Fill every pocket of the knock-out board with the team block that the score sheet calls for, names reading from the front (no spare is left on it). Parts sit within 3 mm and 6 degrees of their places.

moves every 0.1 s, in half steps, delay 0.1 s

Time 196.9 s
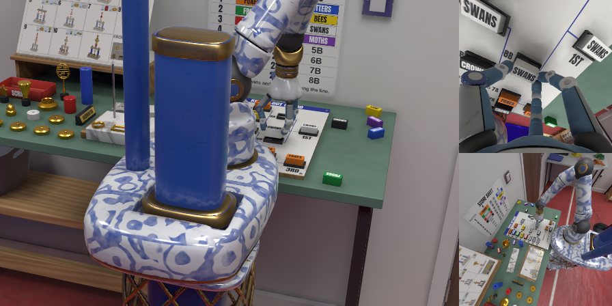C525 R543678668499600501596501472031t500452647i508507646m491507646e550553615

hold
R500502500502500499500
R500504500506500498500
R500506500
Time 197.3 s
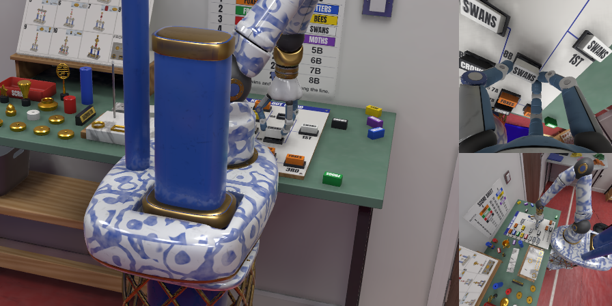C525 R543678668500600503596501472031t500452647i508507646m491507646e550552615

R499508498e504506500
R500510500e513510501
R502510499e514510503
R500512500e510508504
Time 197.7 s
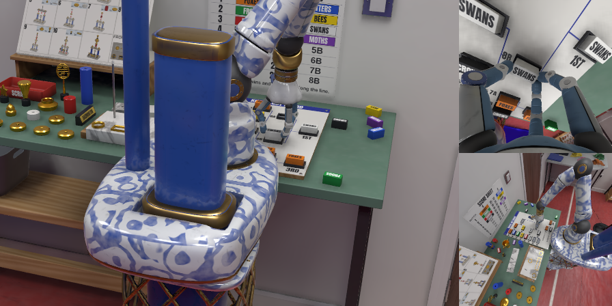C525 R543680668500600503596501472031t500452647i508507646m491507646e552554616

R500512500
hold
hold
R500502500t500490500i503502500m497502500
hold
